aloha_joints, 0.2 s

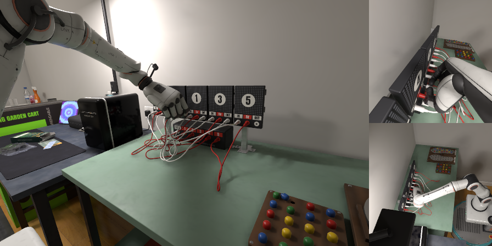R joints -24 28 81 -73 88 116, 738 95 901, 47 -1 -88, -7 -100 -2, 0, tips 24 53 155, 26 79 157, 9 63 91, -14 61 81, -32 58 73. Torso joints 328. Base. Camera 131 -386 1097, 77 58 -28, 59 -81 -6
[-0.422, 0.480, 1.412, -1.267, 1.542, 2.031, 0.00, 0.024, 0.053, 0.155, 0.026, 0.079, 0.157, 0.009, 0.063, 0.091, -0.014, 0.061, 0.081, -0.032, 0.058, 0.073, 0.328, 0.000, 0.000, 0.000]

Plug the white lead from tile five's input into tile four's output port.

[-0.425, 0.466, 1.432, -1.268, 1.542, 2.038, 0.00, 0.025, 0.057, 0.153, 0.027, 0.075, 0.155, 0.009, 0.063, 0.091, -0.015, 0.061, 0.081, -0.031, 0.058, 0.073, 0.328, 0.000, 0.000, 0.000]
